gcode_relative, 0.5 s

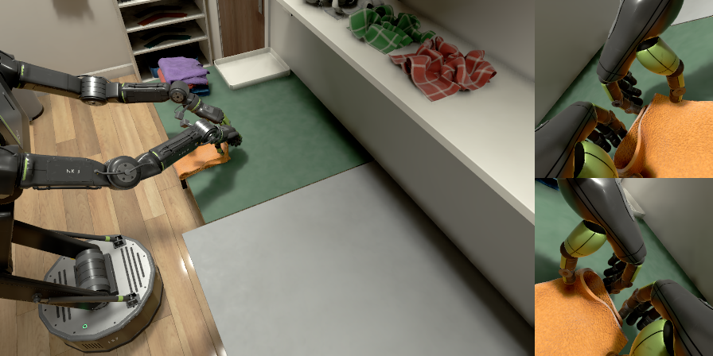R 680 -26 850, 8 6 -99, 81 58 10, 41, tips 15 19 124, 21 74 125, 4 74 125, -13 75 122, -28 77 109. L 676 56 848, 9 -5 -100, -85 51 -10, 41, tips 15 -19 124, 21 -75 125, 4 -75 125, -13 -75 122, -27 -77 110. Base. Camera 399 -972 1803, 28 59 -76, 90 -43 0

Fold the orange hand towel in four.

T1 G91 G1 X32.2 Y-3.8 Z18.5 A6.7 B-9.6 C-1.6 S40.5
T2 G91 G1 X31.6 Y6.2 Z18.5 A-5.8 B-9.7 C1.6 S41.2
